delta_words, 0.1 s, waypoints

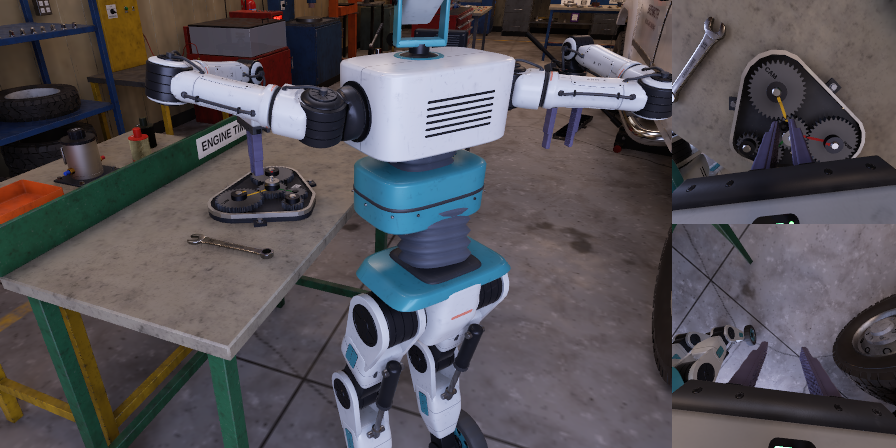R 630 466 1341, 0 100 0, 98 0 19, 60. L -222 501 1249, 0 100 0, -47 0 88, 18. Base. Camera 605, -1 47 88, 100 1 0

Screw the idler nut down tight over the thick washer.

R right 1 near 1 ccw 1 L right 34 away 30 ccw 8 close 17 B500500500
